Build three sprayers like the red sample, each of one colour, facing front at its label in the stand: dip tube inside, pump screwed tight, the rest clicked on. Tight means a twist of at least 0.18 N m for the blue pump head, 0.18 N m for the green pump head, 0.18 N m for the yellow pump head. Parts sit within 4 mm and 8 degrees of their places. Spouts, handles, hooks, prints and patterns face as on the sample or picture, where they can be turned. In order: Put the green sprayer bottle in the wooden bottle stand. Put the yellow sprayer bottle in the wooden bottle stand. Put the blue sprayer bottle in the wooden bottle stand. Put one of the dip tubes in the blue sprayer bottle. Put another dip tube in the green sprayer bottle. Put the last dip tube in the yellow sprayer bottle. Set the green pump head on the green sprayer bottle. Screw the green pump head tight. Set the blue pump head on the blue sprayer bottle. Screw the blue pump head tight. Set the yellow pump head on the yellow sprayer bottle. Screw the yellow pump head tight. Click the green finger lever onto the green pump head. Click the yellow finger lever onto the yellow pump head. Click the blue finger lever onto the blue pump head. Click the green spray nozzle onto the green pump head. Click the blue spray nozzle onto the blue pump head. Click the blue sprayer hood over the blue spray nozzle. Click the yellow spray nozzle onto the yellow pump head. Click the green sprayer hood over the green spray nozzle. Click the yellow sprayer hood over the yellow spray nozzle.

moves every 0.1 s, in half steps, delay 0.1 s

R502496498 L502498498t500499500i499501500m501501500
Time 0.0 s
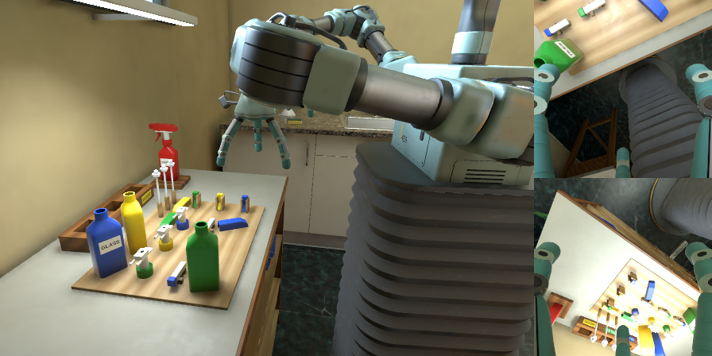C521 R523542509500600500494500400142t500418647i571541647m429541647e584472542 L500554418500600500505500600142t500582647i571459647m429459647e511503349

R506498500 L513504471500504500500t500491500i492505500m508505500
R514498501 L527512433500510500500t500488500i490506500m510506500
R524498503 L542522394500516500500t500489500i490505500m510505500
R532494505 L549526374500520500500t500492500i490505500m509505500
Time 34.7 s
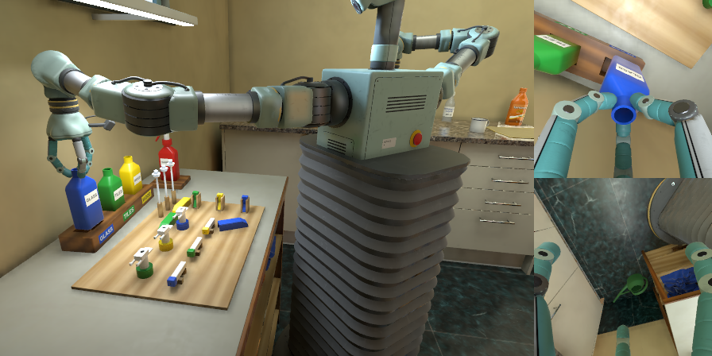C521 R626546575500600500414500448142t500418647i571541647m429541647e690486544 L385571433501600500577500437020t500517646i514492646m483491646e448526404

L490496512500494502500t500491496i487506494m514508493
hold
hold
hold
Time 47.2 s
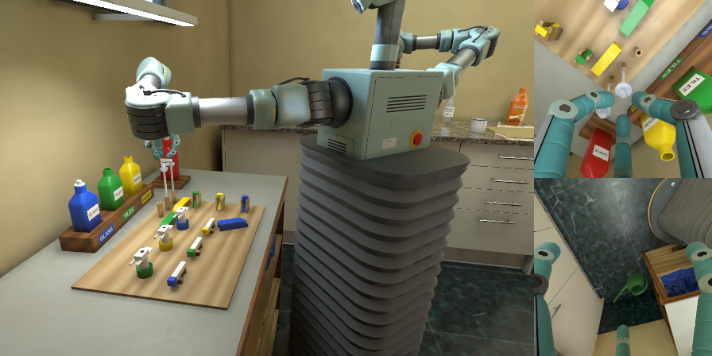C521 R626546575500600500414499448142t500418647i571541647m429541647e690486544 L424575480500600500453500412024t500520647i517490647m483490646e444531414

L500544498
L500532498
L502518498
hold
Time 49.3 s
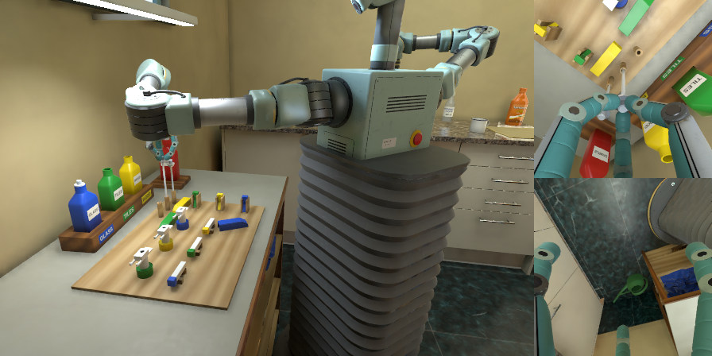C521 R626546575500600500414500448142t500418647i571541647m429541647e690486544 L424571480500600501453500412009t500511646i511494647m488493647e444530414

L490420478502518522500
L486436468500528532500
L482450462500532538500
L480458460498534540500
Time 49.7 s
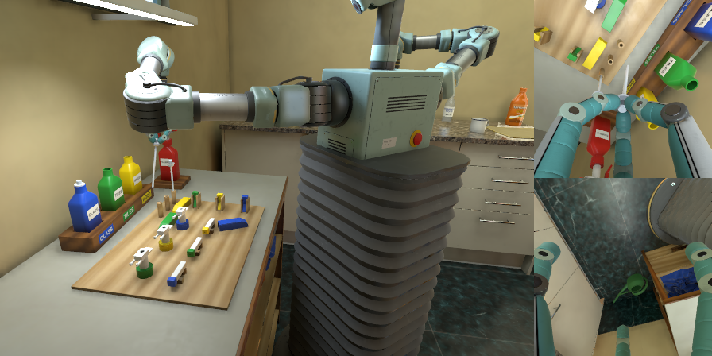C521 R626546575500600500414500448142t500418647i571541647m429541647e690486544 L421559476486599502442493419009t500511646i511494647m488493647e445527411

L478462458496534542500
L478462458494532542500
L477460456492530542500
L480462458492528538500m512506493
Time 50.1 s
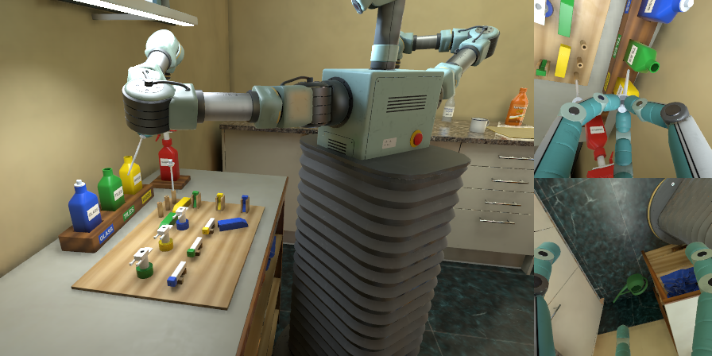C521 R626546575500600500414499448142t500418647i571541647m429541647e690486544 L415551467457590506430471435006t500510646i510494646m490494646e450524399

L482466462490524534500
L486474472492518526500
hold
L500494494
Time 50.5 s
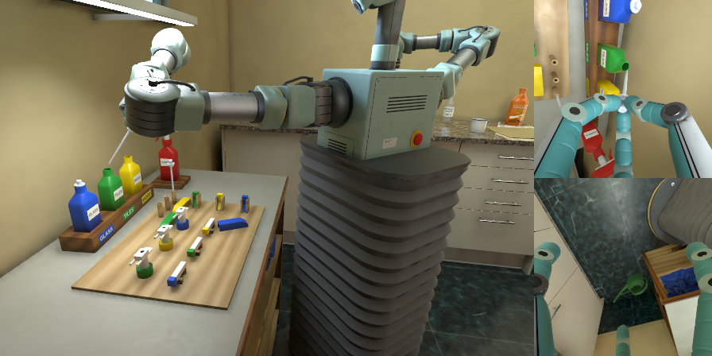C521 R626546574500600500414500448142t500418647i571541647m429541647e690486544 L412546462443582508429456445006t500511646i510495646m490494646e453524393

hold
Li488508493m511507494
L500498498
L494506500498498494500
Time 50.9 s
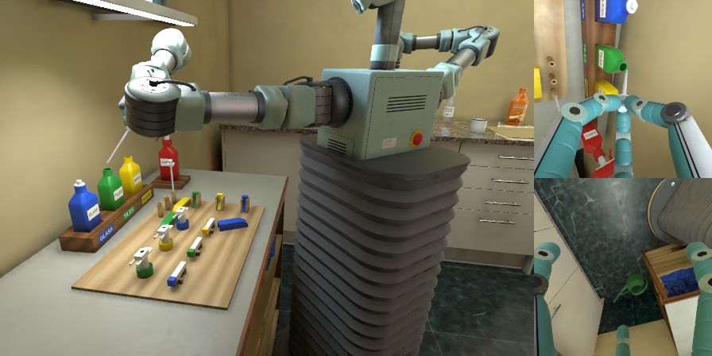C521 R626546575500600500414500448142t500418647i571541647m429541647e690486544 L412546462443582508429456446007t500511646i510495646m489494646e453523392

L488516504494496488500
L476522506494498482500
L462522506494498480500
L448518507496500474500
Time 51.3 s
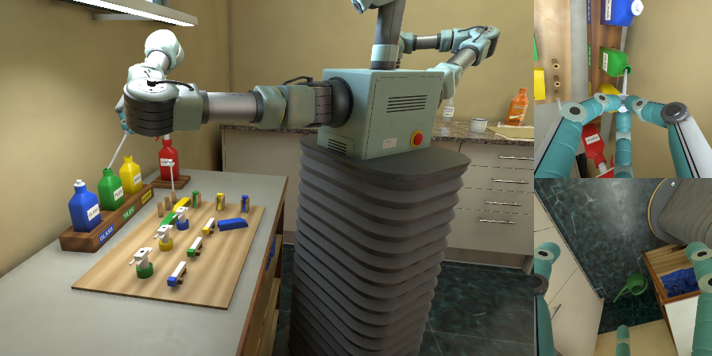C521 R626546575500600500414499448142t500418647i571541647m429541647e690486544 L408549463450586505426460446007t500511646i510495646m489495646e452524395

L440516509494500466500
L436514509494500462500
L440518509494500460500
L444524507496500460500e475488584
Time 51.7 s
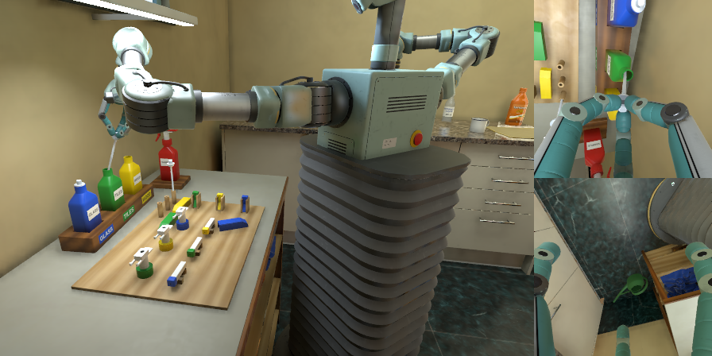C521 R626546575500600500414500448142t500418647i571541647m429541647e690486544 L396554464474597501418478447007t500511646i510495646m489495646e445525409

L448532507496500460500t500489494m510507494e475480590
L454546505494500462500e483480588
L462562504494500464500e483484598
L474574500496500476500e487500572
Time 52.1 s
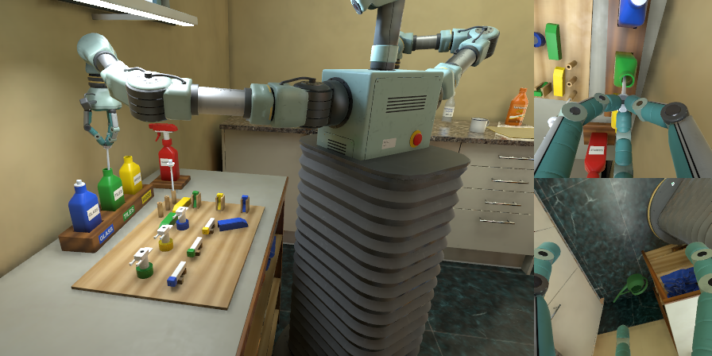C521 R626546575500600500414500448142t500418647i571541647m429541647e690486544 L388561466497600497415496448007t500511646i510495646m489495646e442522421

L486582500498498488500e494520538
L498570496
L502550496
L502524496
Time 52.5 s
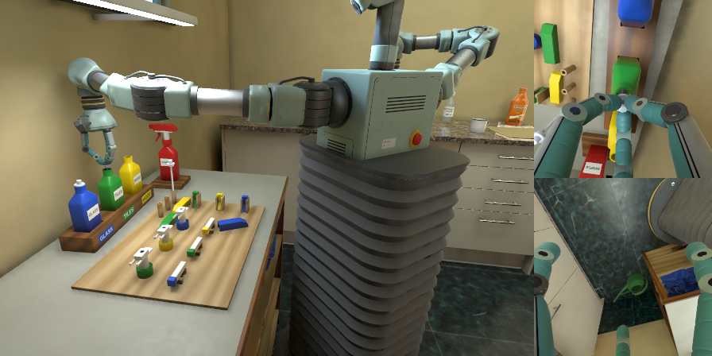C521 R626546575500600500414500448142t500418647i571541647m429541647e690486544 L386577466506600496415503448007t500511646i510495646m489495646e441525430

hold
hold
hold
Lt500488493i489508493m510506495
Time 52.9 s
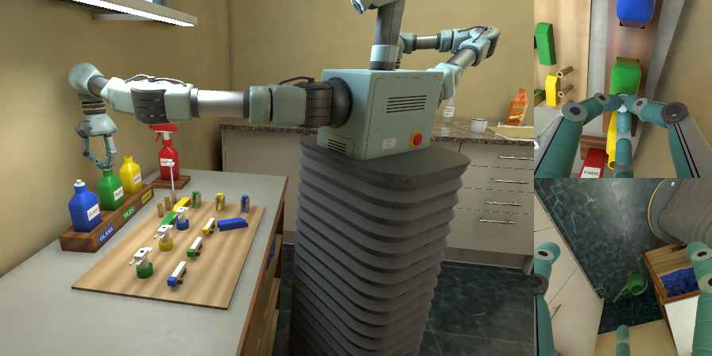C521 R626546575500600500414499448142t500418647i571541647m429541647e690486544 L386578466506600496415503447007t500511646i510495646m489495646e441526429

Lt500493496i493505496m506504497
L504496498t500499499i499501499m501501499
L504494498t500501500i501499500m499500500
L502492498t500502500i502499500m498499500
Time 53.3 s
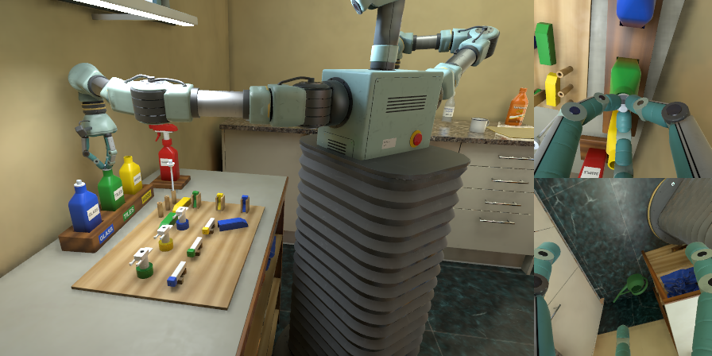C521 R626546575500600500414500448142t500418647i571541647m429541647e690486544 L386578466506600496415503447009t500512646i511495646m488495646e441526429

L508482502t500503500i503498500m497498500
L522456512t500506500i506496500m495497500
L546444527502500502500t500506500m496497500
L577462547504500504500
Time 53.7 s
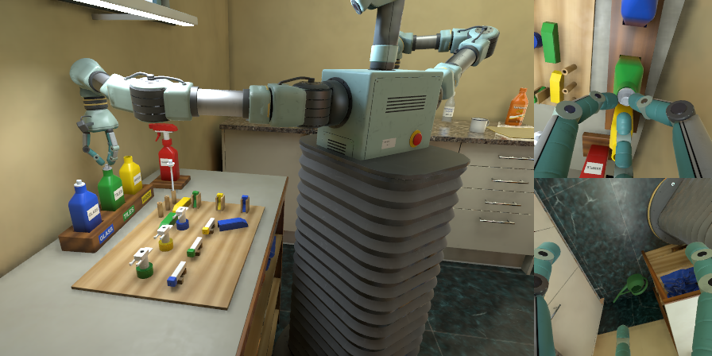C521 R626546575500600500414500448142t500418647i571541647m429541647e690486544 L389572468505600496415503447020t500518646i516491646m484492646e441524427

L603490565504500504500
L619508573504500504500
L621512575504500504500m500499501
L615512573
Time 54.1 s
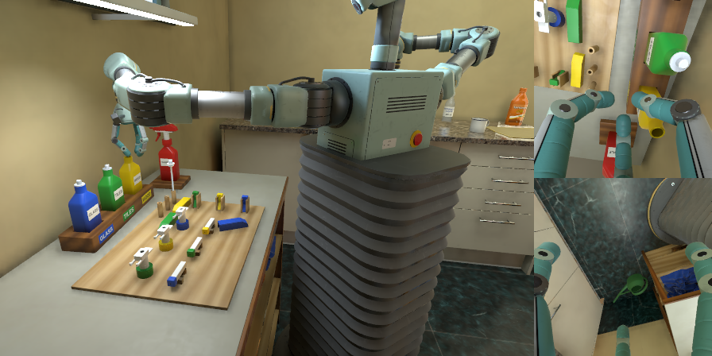C521 R626546574500600500414500448142t500418647i571541647m429541647e690486544 L406572479502600498415501448023t500520646i517490647m483491646e442526422

L603510565504500502500
L579506549
L552504531
L526500514
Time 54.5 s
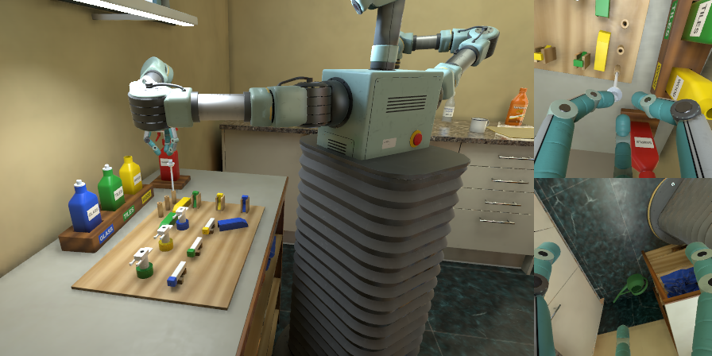C521 R626546575500600500414500448142t500418647i571541647m429541647e690486544 L424574491500600500415500448024t500520646i518490647m483490647e442529423

hold
L502498498500500500500
hold
hold
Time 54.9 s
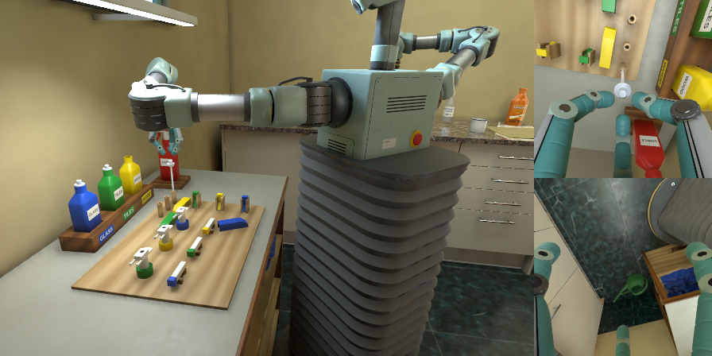C521 R626546575500600500414500448142t500418647i571541647m429541647e690486544 L426574492500600500415500447024t500520646i518490647m483490647e442529425

L502518500
L504538500
L504544500
L502532498
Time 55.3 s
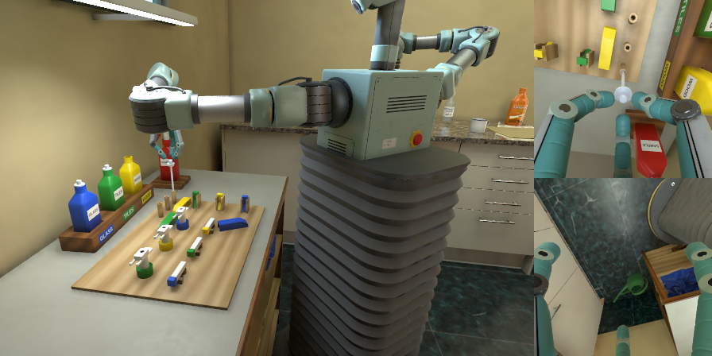C521 R626546575500600500414499448142t500418647i571541647m429541647e690486544 L426579492500600500415500448024t500520646i518490647m483490647e442530424

L502516498
hold
hold
hold
Lt500495500i496502500m505503500
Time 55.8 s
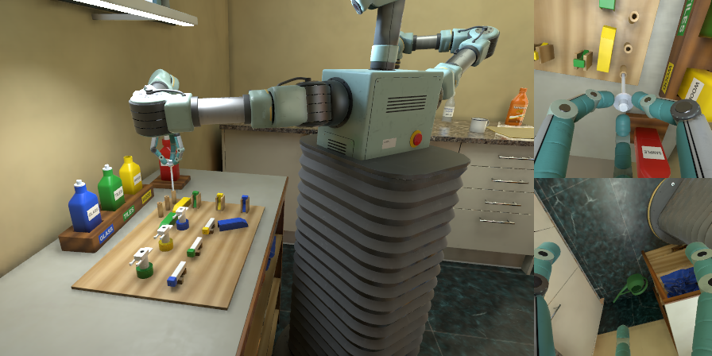C521 R626546575500600500414499448142t500418647i571541647m429541647e690486544 L426582492500600500415500448024t500520646i518490647m483490647e442532424

L500498498
Lt500495500i496502500m505503500
Lt500495500i495502500m505503499
Lt500495500i496502500m505503499
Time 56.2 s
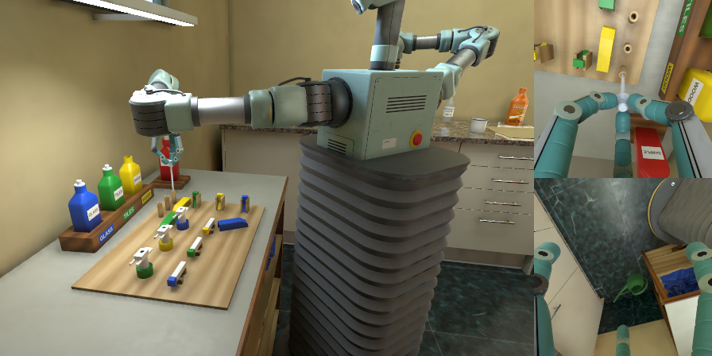C521 R626546575500600500414499448142t500418647i571541647m429541647e690486544 L426582492500600500415500448014t500514646i514492647m488493647e442532424

Lt500495500i495503500m505503500
Lt500498499i496502498m504502498
Lt500494496i491505494m509505494
Lt500490494i486508491m513508491
